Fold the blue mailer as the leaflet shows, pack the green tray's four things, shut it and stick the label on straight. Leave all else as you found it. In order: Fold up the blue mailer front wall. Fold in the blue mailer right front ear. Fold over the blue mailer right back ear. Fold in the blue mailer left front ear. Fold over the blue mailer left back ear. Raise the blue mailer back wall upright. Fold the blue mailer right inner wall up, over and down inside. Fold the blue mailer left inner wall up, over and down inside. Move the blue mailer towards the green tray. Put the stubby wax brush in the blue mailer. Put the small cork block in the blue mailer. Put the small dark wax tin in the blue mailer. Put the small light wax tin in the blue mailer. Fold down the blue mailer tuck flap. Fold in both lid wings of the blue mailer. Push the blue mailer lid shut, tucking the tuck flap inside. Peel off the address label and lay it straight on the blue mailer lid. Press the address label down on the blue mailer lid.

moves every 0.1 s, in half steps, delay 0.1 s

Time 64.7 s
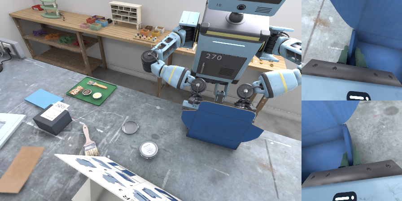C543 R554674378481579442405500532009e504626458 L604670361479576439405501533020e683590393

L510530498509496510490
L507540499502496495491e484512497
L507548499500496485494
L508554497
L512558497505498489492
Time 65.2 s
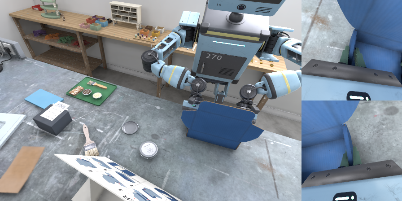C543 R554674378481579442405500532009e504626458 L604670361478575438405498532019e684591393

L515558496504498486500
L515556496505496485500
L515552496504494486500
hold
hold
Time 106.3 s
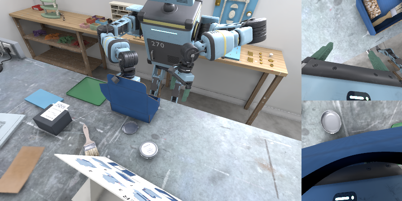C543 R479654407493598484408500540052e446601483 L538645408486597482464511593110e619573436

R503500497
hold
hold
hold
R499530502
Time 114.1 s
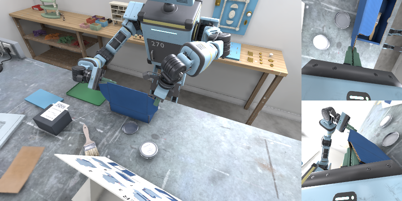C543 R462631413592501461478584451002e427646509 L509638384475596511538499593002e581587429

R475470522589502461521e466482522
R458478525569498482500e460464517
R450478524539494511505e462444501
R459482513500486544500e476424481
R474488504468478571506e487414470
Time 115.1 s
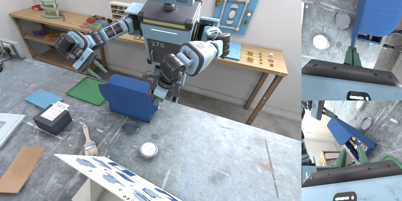C543 R447624417571565475433555450034e418618504 L509638384477597510538499592002e580587429

R481512487480432574500
R482514486483432573500
R482512486484438565500
R487508490490460542500
R493504495496482518500
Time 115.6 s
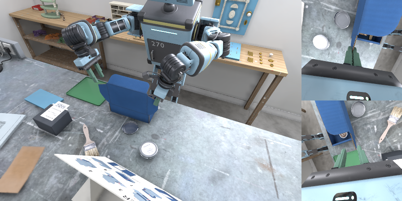C543 R442627414526596491458503409034e431599492 L509638384476597511538499592002e580587429

R499502497498496505500
hold
R500500500
hold
R501506498
R503534493
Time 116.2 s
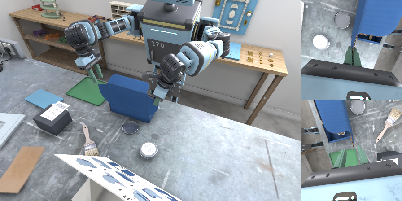C543 R442627414524597491460501408034e431600492 L509638384476597511538499592002e580587429

R507560488497500501475
R509556491e492528503
R506532496498506499479 L501502503502494501510
R509512504496532494500 L500502511501468507505
R516504514494558489500 L500500520501438513500e574468502
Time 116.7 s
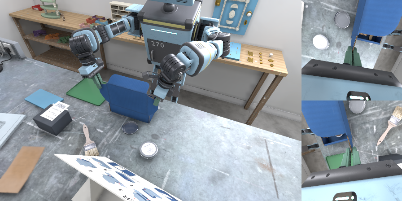C543 R443637412524597489459500409004e429605493 L509639384476597511537499593010e581587429

R518498519489570486500 L499494526499424517500e578458506
R521498516486574487497 L494494528498422519500e565456511
R523500512486574487500 L489496524496424518500
R524500506485570489505 L489500519496430518500
R523498502484564491500 L488500517495434515500e506452520
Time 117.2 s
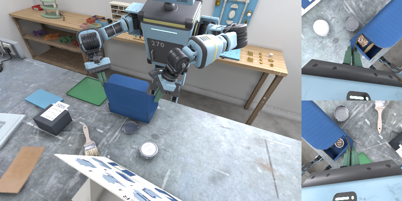C543 R447638416518592465414498450002e417615505 L508638390462592488474501596005e598577431

R523498502485562494500 L486498516494436515500e487444525
R522500501486562496500 L484496512491438511500e464442528
R519500497487560499495 L484496511491438509495e458460521
R520500494492566499500 L483496510492432508500e451488507
R524502491497578501500 L478498510496420505500e436514496
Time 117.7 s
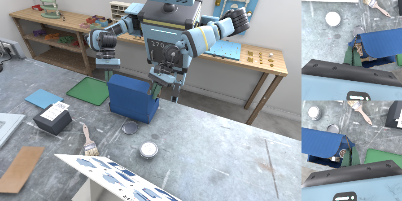C543 R454637416494585448401500511002e418618504 L505638395468585459421500562003e591564437

R517500492500564500500 L482498505499436502500e440514497
R508502497500532500500 L493500501499468502500e470510498
R503506508491508505500 L501502507489492504500
R506516522477500512500 L512512518474498508500e515504496
R509522530467500516500 L515516526464498512500e514510493
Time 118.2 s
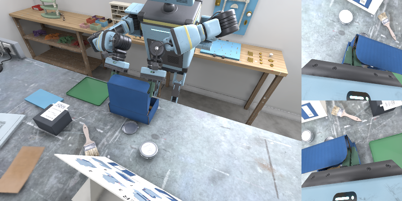C543 R457638416474581448411501545001e422620501 L502639397482582445405499530002e585566436

R509522530464502517500 L514518528460498515500
R508526527464502517500 L511520525460498515500
R506526527464502517500 L510522522460498515500
R507530525464502517500e487534529 L510524522460498515500e481552479
R507530523464502517500e491534525 L511526520460498515500e481570474
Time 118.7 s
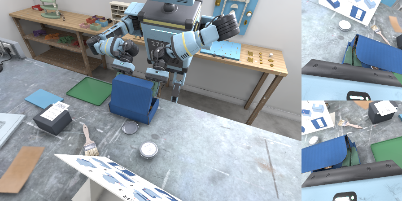C543 R460643423465554424410504544002e416629510 L506644404472554421405496531002e583574433

R506530520464502517500e496538524 L510526517463498514500e478580475
R503532519464502517500e501542522 L508526517463498514500e474582480
R501524513473502512500e503530517 L506520511471498511500e481566487
R499516508486502507500 L504512506485498504500e495544491
Le502520496
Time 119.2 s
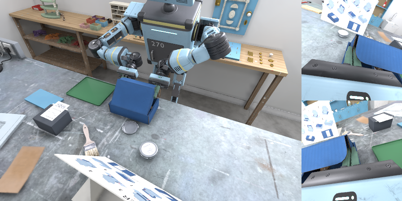C543 R462650428460526412410506543002e416637514 L507651409467526409406494532002e579590428

R497504501
L501500498500498500500
hold
L501500498500498500512
hold
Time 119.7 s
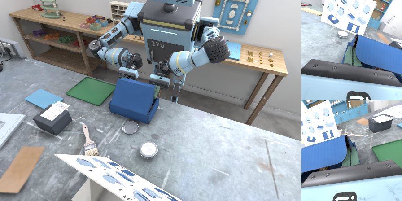C543 R462650428460524412410506543002e416638515 L507651409467524409406494533002e580592428

hold
hold
hold
L512494518501502498500
L530486542502506496506e514482502
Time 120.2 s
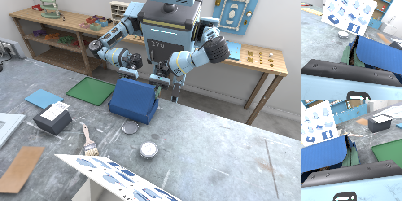C543 R461650428459525412410506543001e416638514 L508651410467525409406494532014e580592428

L544478535507518484500
L550474505515534467500
L545472487521546457507
L522468490525552452500e631422540
L499464497525552452507e587418550
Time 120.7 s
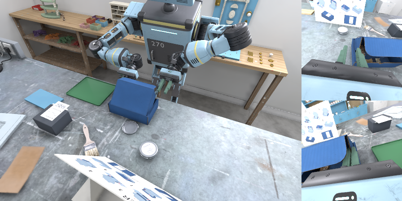C543 R462650428459525412410506544001e416638514 L519644413452549427422513561027e606574433

L491466500522544460500
L493472501516536468500
L495480502514530473500
L497480501513528475500
L495480502513526475509e473440541
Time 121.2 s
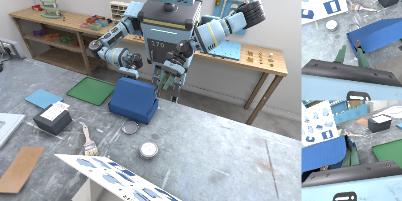C543 R462650428459524412410506544001e416637514 L518636413450573454452521585034e610554445

R500500500 L489484504513526475500e474466524
L487488505513526475500e485498500
L486490507513526475500e496524479
L486490507515528476515e498540466
L464494512518536469500e465558450
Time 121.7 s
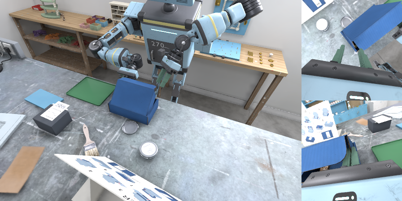C543 R462650428459525412410506544001e416637514 L514632414458587474478518596057e607555444

L436498520522548455516e412572441
L423504525525554452500
L423506525524550456500
L429504523520544461505
L435516519516538468500
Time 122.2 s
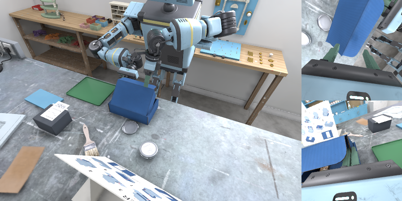C543 R462650428459525412410506544001e416638514 L497632419488599503521500598078e583567436

L443530516513530475494
L460544511506518485500
R500500500500500500512 L474550508e462528507
L488534501e483510503
L496512500
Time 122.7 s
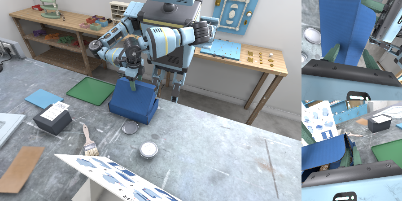C543 R461650428459525412410505544013e416637514 L486642422505599512538487592072e557578439

hold
R500496504
R508492527
R510486552502498501504
R481480557514492504500e463474540
